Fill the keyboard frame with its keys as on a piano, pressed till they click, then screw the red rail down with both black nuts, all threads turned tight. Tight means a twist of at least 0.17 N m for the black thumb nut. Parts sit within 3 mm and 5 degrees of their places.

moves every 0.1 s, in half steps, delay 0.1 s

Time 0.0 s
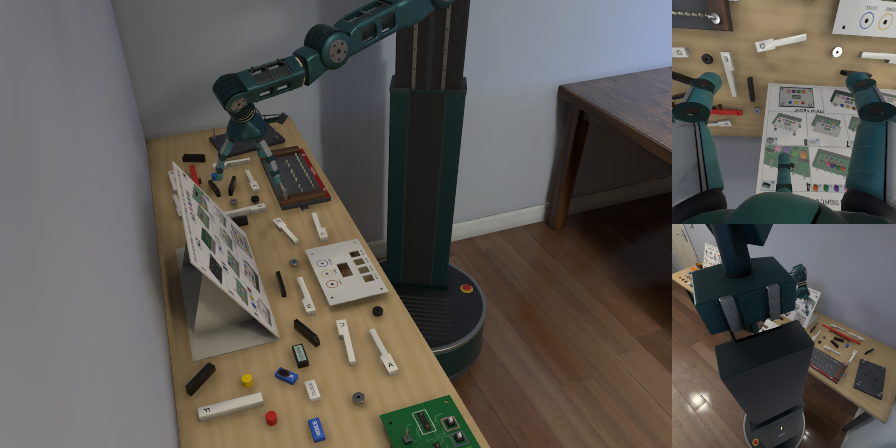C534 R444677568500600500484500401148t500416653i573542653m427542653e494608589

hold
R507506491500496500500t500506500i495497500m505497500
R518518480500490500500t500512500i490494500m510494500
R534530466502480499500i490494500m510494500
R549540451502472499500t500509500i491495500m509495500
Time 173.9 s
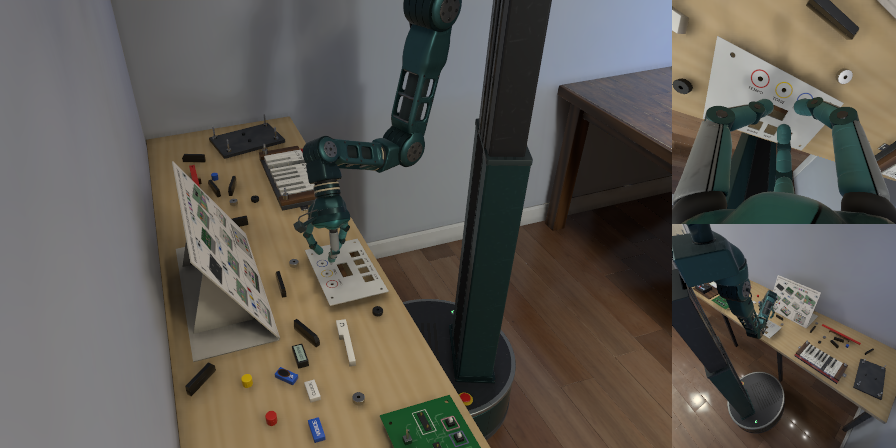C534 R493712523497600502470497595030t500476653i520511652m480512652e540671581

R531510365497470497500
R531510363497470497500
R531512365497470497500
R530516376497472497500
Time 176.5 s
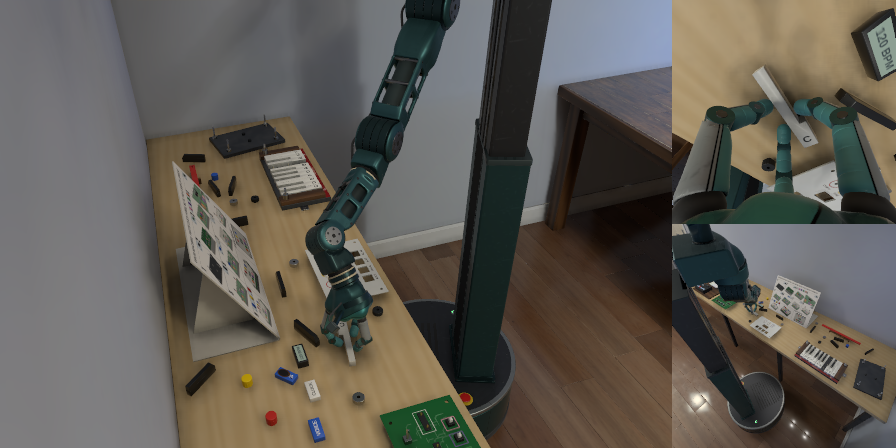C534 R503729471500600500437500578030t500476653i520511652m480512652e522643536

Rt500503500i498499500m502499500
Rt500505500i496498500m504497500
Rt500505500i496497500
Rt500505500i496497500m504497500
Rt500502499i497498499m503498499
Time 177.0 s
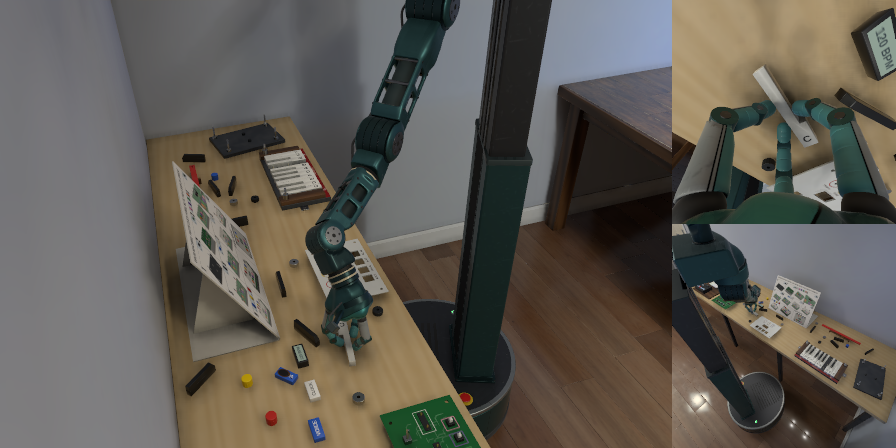C534 R503729471500600500437500578023t500480653i517510653m482510653e522643537

Rt500506497i492495496m508496496
Rt500509495i487492492m512493493
Rt500510495i486492492m512493493
Rm511493494
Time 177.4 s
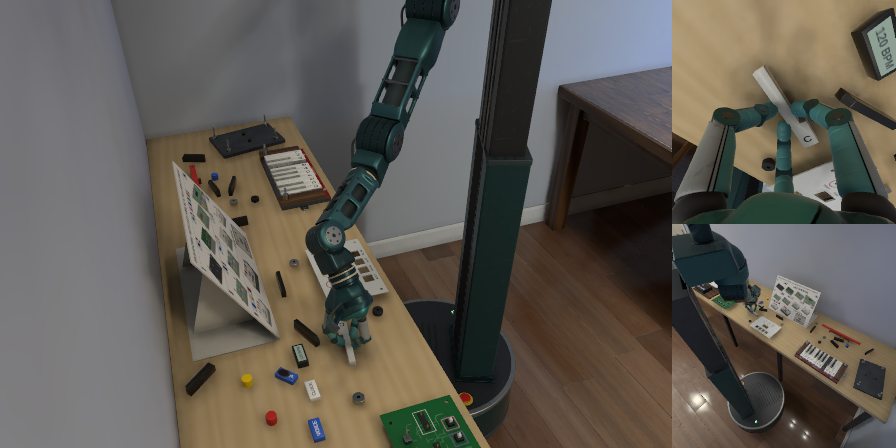C534 R503729471500600500437500578017t500484651i516509652m486508651e522643537

R500494500t500508497
R500488500
R500482500
R499476502
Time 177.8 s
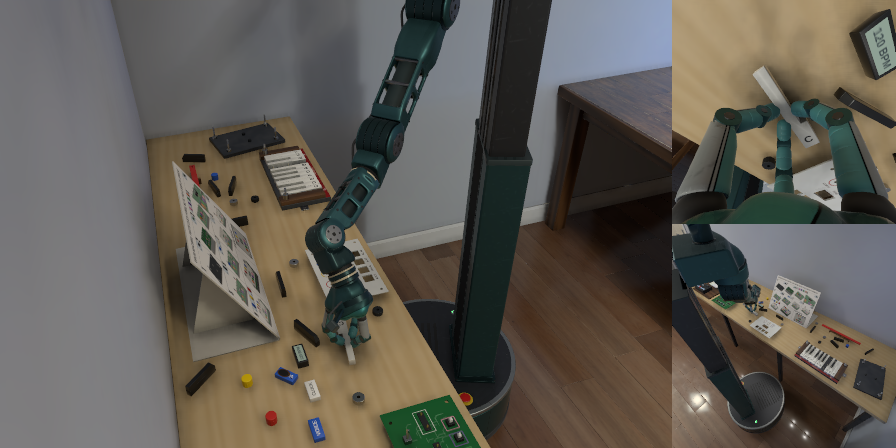C534 R503728471500600499437500578014t500486651i516509652m488507650e522644538

R499464502
R497454510500502500500
R491450533502508501500
R485452562502514501500
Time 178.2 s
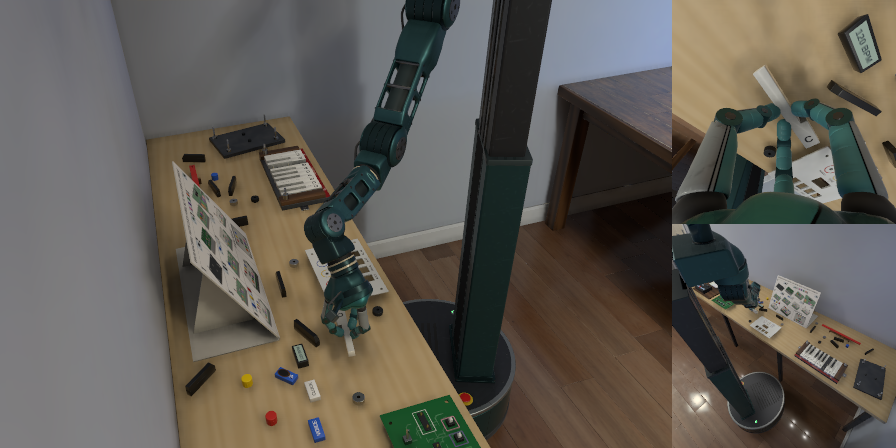C534 R503721472500600499437500578014t500486651i516509652m488507650e525649542

R478462596500520500500
R471474621500526500500
R468482632502528501500
R468486632502530501500
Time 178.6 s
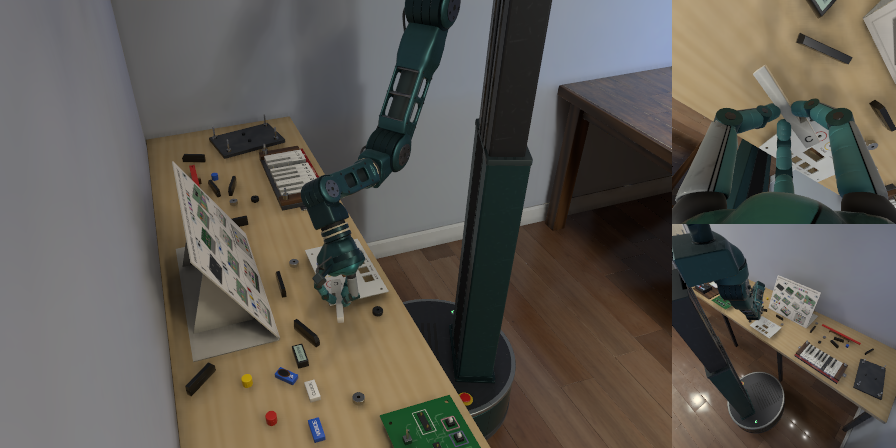C534 R498713490499600499449501586014t500486651i516509652m488507650e529661559

R468488632502530501500
R468488632502528501500
R466490632503528503500
R466490632504530501500
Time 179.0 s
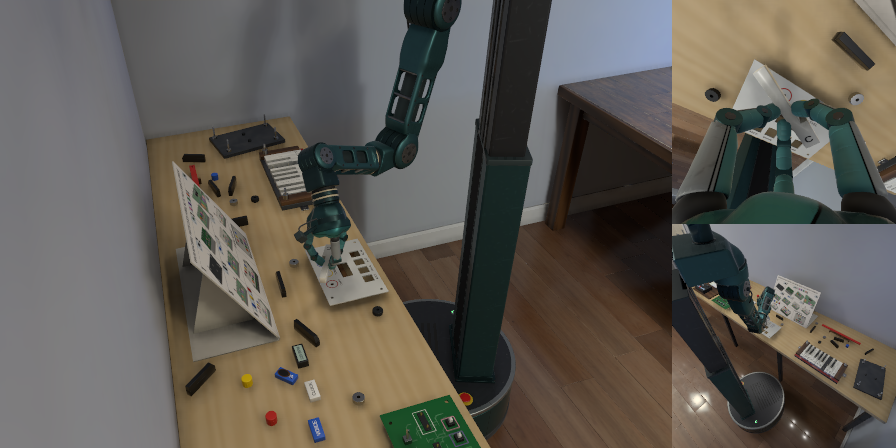C534 R491709519499600499468501595014t500486651i516509652m488507650e535669577

R466492632502530501500
R465492634502528501500
R466494632504528501500
R466494632504528501500
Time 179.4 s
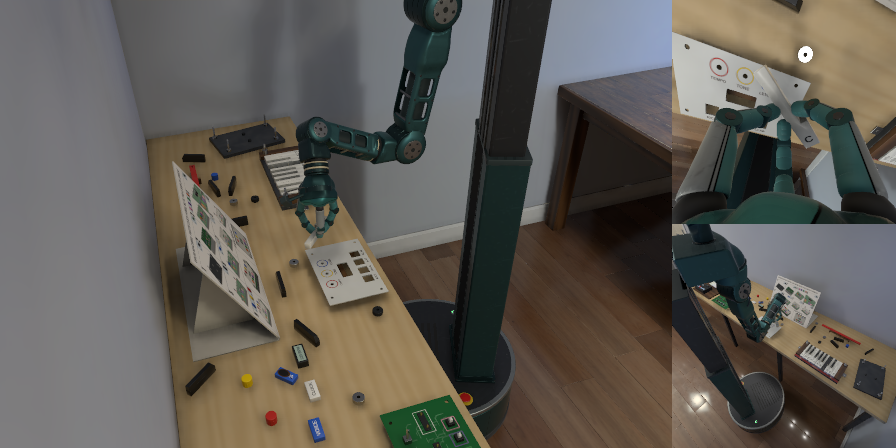C534 R484707546498600500489500599014t500486651i516509652m488507650e541672587

R465494634502528501500
R466494632502528501500
R465496634504530501500
R465496634504530501500
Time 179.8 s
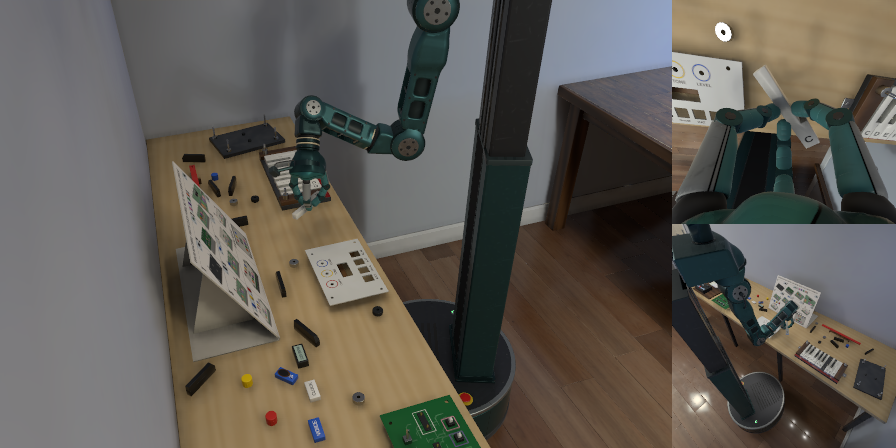C534 R477706574497600501510500600014t500486651i516509652m488507650e542672593

R463496633504530501500
R463498633504528501500
R465502636504528501500
R465506634502528501500
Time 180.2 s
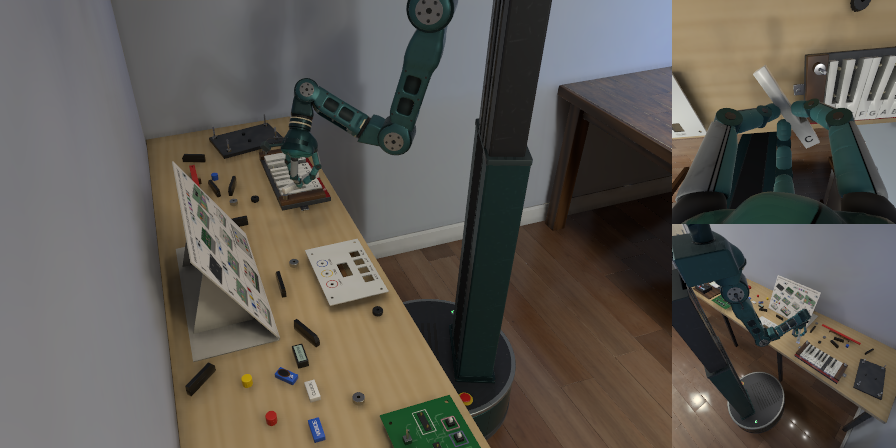C534 R470705602497600502531499595014t500486651i516509652m488507650e536670599

R464518631502528501500
R464528631503528503500
R467534628504528501500
R467538626504528501500
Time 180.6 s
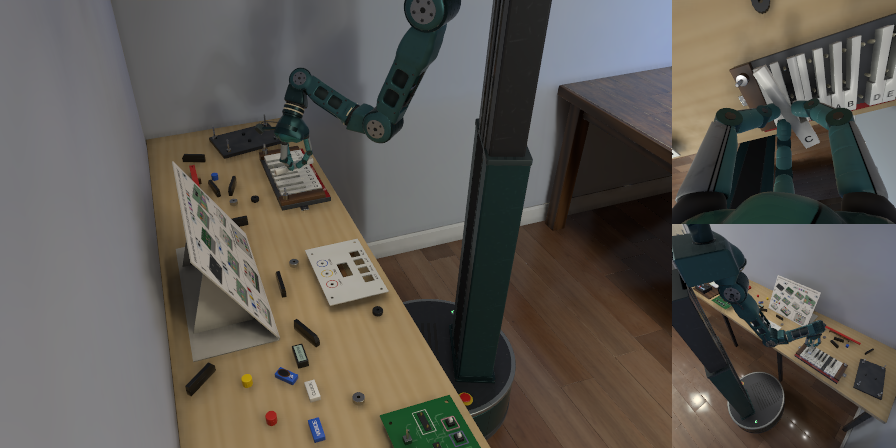C534 R463708630498600503550498587014t500486651i516509652m488507650e528667610

R471538612504524501500
R476536593501520502500
R482532564501514502500
R490528537
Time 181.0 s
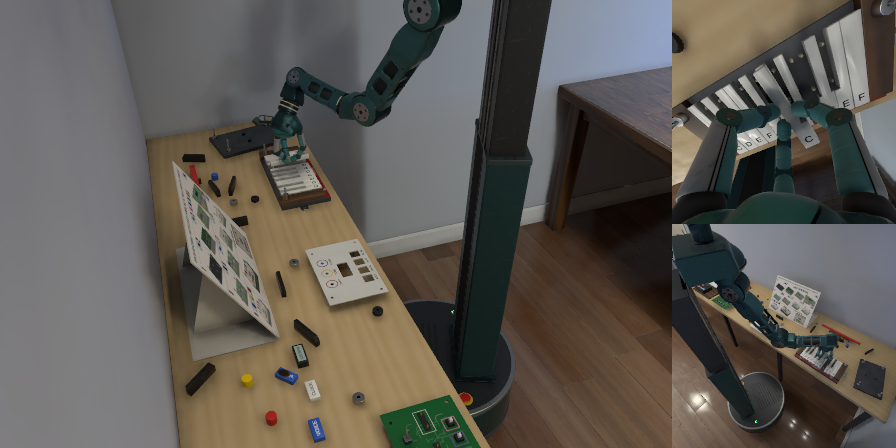C534 R458716654498600504564498577014t500486651i516509652m488507650e520660622

R496518515502504501500
R496506505502502501500
hold
hold
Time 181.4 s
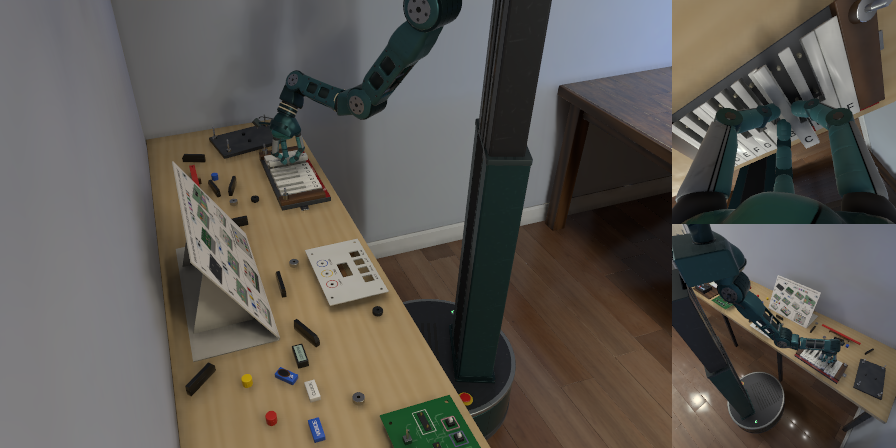C534 R456720659498600505567497574014t500486651i516509652m488507650e518658625

hold
R499502502501502502500
R499504502503504503500
R500508500
R498510499
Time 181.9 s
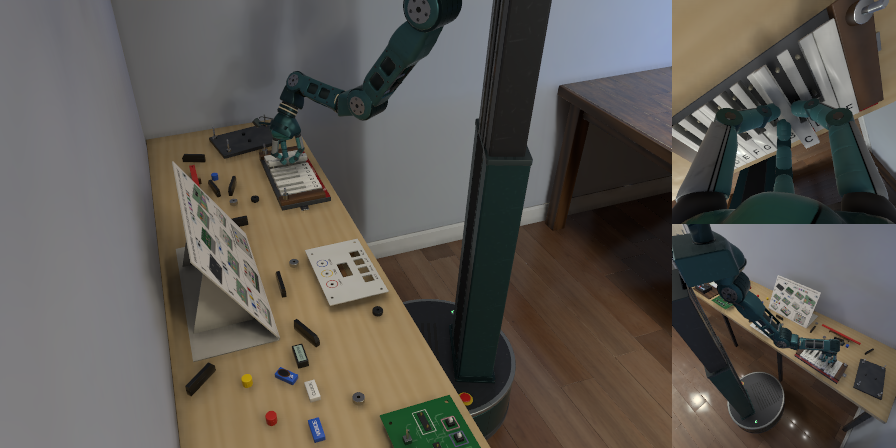C534 R456721659497600507568497573014t500486651i516509652m488507650e519658624

R500512500
R499510502
R500510500
R500508500
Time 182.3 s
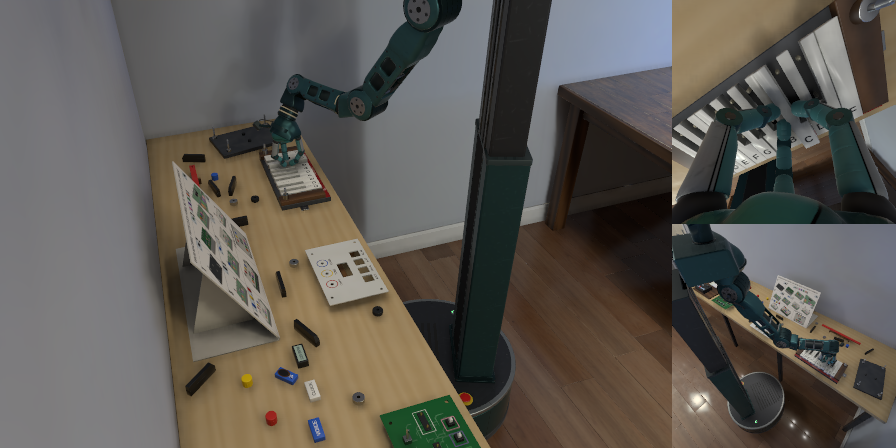C534 R456723659497600507568497573014t500486651i516509652m488507650e519658624

R500506500
R500502500
hold
hold
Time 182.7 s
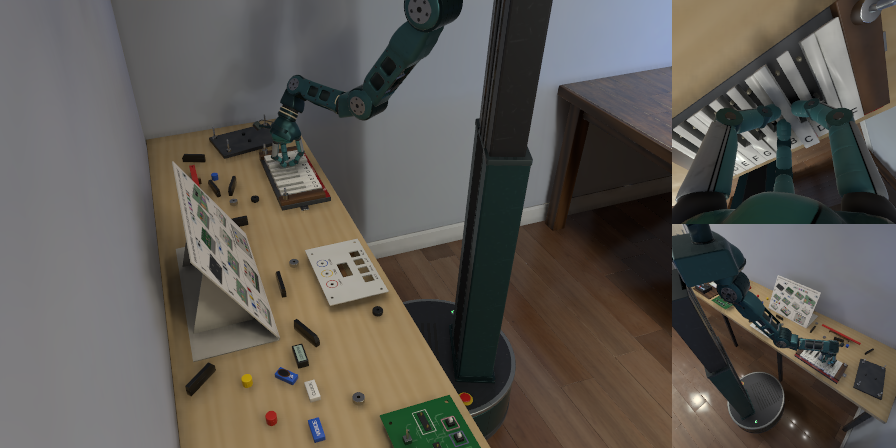C534 R456723659497600507568497573013t500487650i516509652m488507650e519658624

R502498501
R502496501
R500492500
R500490500
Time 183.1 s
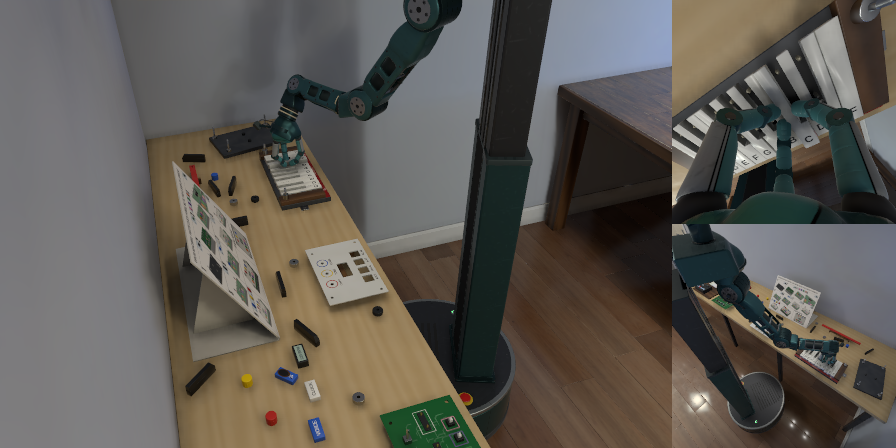C534 R456723659497600507568497573014t500487650i516509652m489507650e519658624

R500490500
R500492500
hold
hold
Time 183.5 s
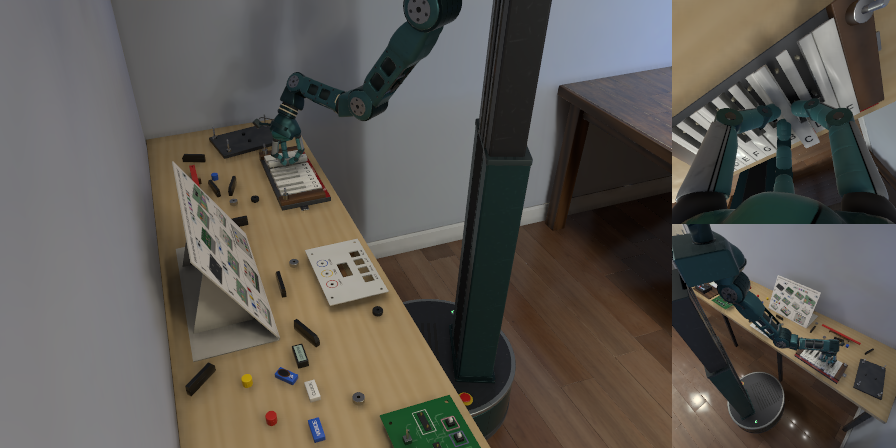C534 R456721659497600507568497573014t500487650i516509652m489507650e519658624

hold
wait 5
R501500498502500501500
R501502498
R502504499
